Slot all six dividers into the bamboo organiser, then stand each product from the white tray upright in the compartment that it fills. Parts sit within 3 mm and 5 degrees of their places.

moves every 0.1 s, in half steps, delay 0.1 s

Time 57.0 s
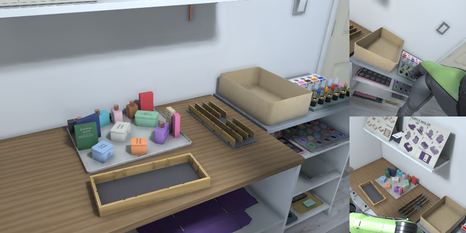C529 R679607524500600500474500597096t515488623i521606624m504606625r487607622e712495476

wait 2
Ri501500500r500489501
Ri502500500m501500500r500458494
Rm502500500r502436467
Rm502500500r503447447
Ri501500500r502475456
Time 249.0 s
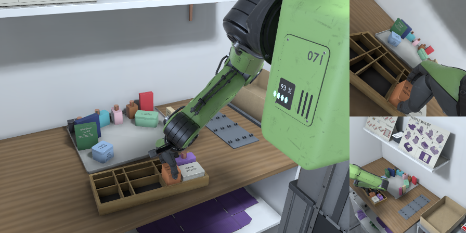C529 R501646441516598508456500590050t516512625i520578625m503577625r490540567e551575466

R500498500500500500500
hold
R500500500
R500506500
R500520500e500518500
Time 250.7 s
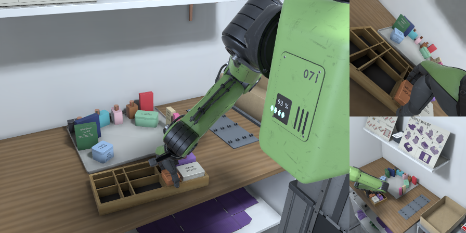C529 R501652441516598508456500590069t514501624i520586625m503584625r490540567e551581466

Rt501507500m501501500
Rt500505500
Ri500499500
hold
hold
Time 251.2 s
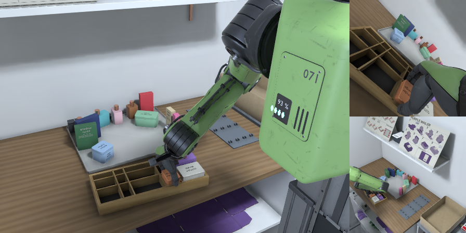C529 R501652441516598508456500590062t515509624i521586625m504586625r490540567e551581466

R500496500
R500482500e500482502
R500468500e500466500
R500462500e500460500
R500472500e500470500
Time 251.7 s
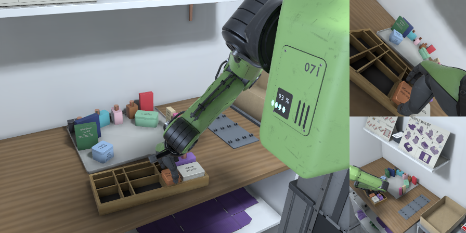C529 R501648441516598508456500590061t515509624i521585625m504586625r490540567e551577466

R500486500
hold
hold
hold
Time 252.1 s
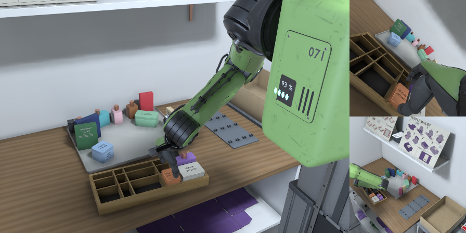C529 R501645441516598508456500590061t515509624i521585625m504586625r490540567e551574466

R498500500t500501500i502500500m501500500
R483496509501494504500t500509500i503491500m502491500
R465490521504486507500t500512500i503488500m502488500
R442482536509480513500t500512500i501488500m501488500
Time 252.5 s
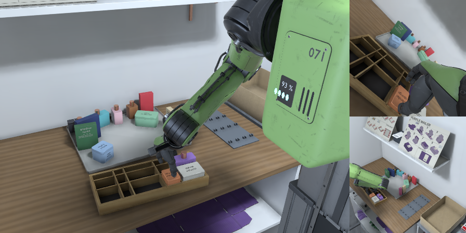C529 R498644442514599510454498589053t515513624i523581625m505581625r490540567e550573467

R419474546511476516500t500501500i500499500m501499500r500500499
R403466554516476519500t501505499i500498500m500498499r500500498
R395460557518482521500t500502500i500497500m500497500r500500499
R393460560519492523500m500495500
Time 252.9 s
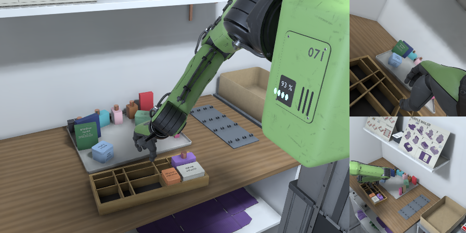C529 R480638452500598520441484579039t515521624i524574625m506575625r490540565e535560475

R392462564515498526500i500499500m500499500
R393472568509498525500t501508499i500497500m500497499r500500499
R391484570505496524500t500501500i500499500m500499500r500500501
R392494572496492519500t500506499i500496499m500496499r500500499
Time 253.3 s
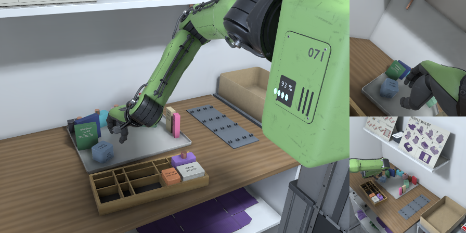C529 R456632466482594528443467575030t515526624i524570625m506571625r490540565e519549476

R396500573489488516500t499497501i500501500m500500501r500500501
R406502569484486513500i500501500
R419502565479484508500
R432500558476482505500t500498500
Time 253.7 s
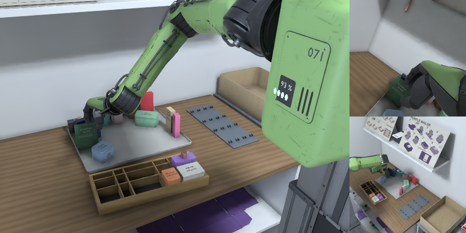C529 R434632480470594518440467573030t515525625i524570625m506570625r490540566e511543475

R443496552476480503500
R454494548476482501500
R466490545476482501500
R480486543473484499500
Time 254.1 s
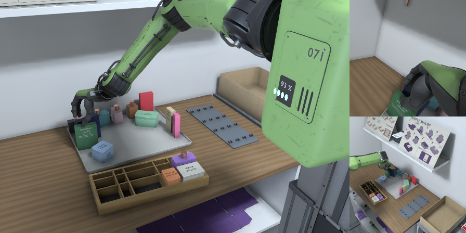C529 R423632490468595497431479569032t515523624i524570625m506570626r490540566e507539474

R492484542471486500500
R509488547468492502500
R523492546466500505500
R530500539473506505500
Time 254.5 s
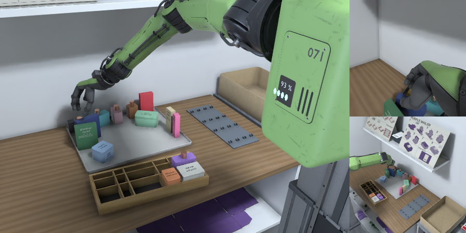C529 R422629499469591474426494567032t515523624i524570625m506570626r490540566e508540474

R526506528481510506500
R515506513489506504500
hold
hold
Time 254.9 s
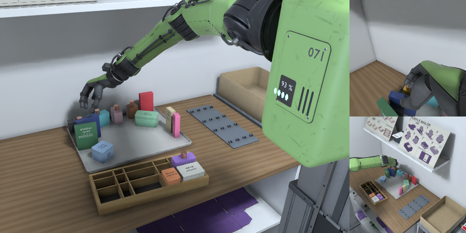C529 R427629504465586464429500570032t515523624i524570625m506570626r490540566e512545475

hold
hold
R500504500
R500518500e500518500
R500534500e500534500
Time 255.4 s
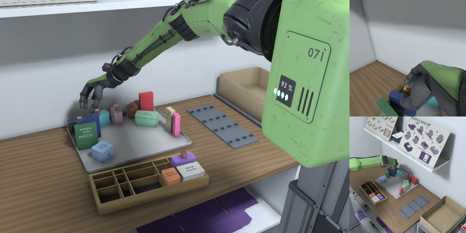C529 R427629504465586464429500570032t515523624i524570625m506570626r490540566e512546475

R500546500e502546500
R498548500e500548500
R498540500e498540500
R498522498
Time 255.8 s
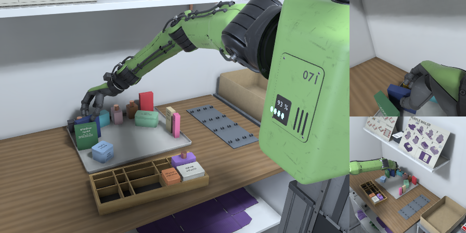C529 R427638504465586464429500570032t515523624i524570625m506570626r490540566e512555475

hold
hold
R502500500
hold
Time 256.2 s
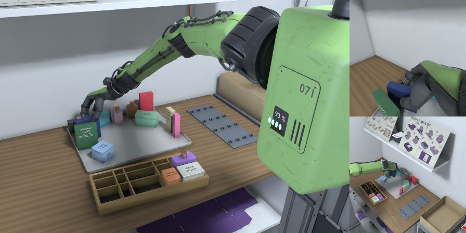C529 R426641504465586464429500570032t515523624i524570625m506570626r490540566e512557475

hold
Rt501506500i498497500m498497500
hold
Rt501507500
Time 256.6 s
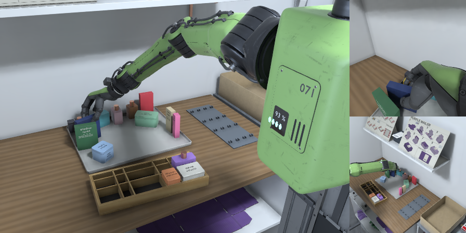C529 R426641504465586464429500570028t515526624i523569625m505569626r490540566e512558475

Rt501507500i499497500m499497500
Rm500497500
Ri500497500m500496500
Rt500502500i500497500m500496500
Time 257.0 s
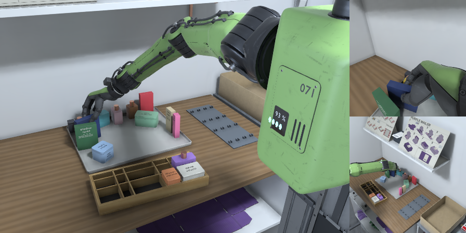C529 R426641504465586464429500570018t516532625i521566625m504565626r490540566e512558475

Rt500504499
Rt500507498i500497500m499496500
Rt500508498m500496499
Rt499510497i499497500m500495498
